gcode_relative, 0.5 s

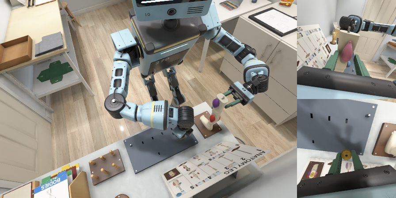R 542 -149 104, 0 0 -100, -36 93 0, 29. L 524 80 242, 1 -100 -10, -100 -1 -1, 45. Base. Camera 791 -359 907, -56 14 -82, 39 91 -11

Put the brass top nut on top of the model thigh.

T1 G91 G1 X-3.3 Y41.1 Z108.8 A-0.4 B-0.1 C8.3 S0.0
T2 G91 G1 X-1.8 Y27.2 Z0.7
